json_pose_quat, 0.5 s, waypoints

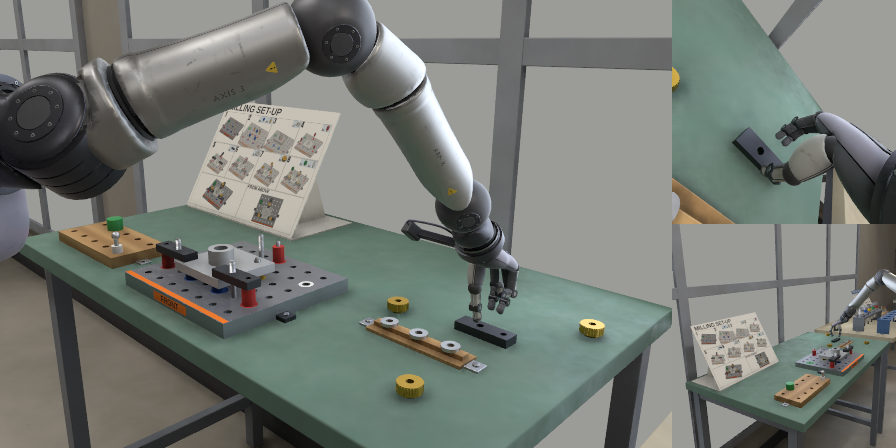R 420 -570 43, -1 1 -100, 86 -52 -1, 37, tips 12 15 105, 20 64 106, 5 64 106, -8 34 55. Base. Camera -459 -578 421, 93 25 -28, 26 -97 0
{"arm": {"position": [0.420, -0.570, 0.043], "rotation": [0.004, -0.871, -0.492, 0.001], "gripper": 0.037, "thumb": [0.012, 0.015, 0.105], "index": [0.020, 0.064, 0.106], "middle": [0.005, 0.064, 0.106], "ring": [-0.008, 0.034, 0.055]}, "base": [0.000, 0.000, 0.000]}

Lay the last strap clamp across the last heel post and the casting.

{"arm": {"position": [0.419, -0.570, 0.025], "rotation": [0.002, -0.871, -0.492, 0.001], "thumb": [0.012, 0.016, 0.104], "index": [0.020, 0.063, 0.105], "middle": [0.005, 0.063, 0.106]}}
